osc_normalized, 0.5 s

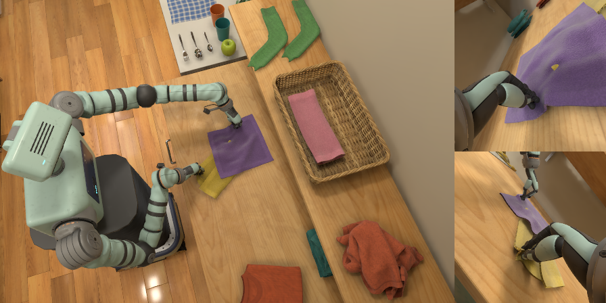R 434 4 820, 21 5 -98, 95 21 22, 0, tips 11 33 105, 19 44 106, 1 43 106. L 654 165 813, 4 -6 -100, -57 82 -7, 0, tips 11 -47 101, 18 -37 103, 4 -32 102. Base. Camera 472 -469 2130, 8 37 -93, 96 -29 -4

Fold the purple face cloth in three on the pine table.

[-0.072, 0.261, -0.010, -0.007, 0.039, -0.304, 1.00, 0.000, 0.000, 0.000, 0.000, 0.000, 0.000, 0.000, 0.000, 0.000, 0.000, 0.002, 0.000, 0.000, 0.000, 0.000, 1.00, 0.000, 0.000, 0.000, 0.000, 0.000, 0.000, 0.000, 0.000, 0.000, 0.000, 0.000, 0.000]
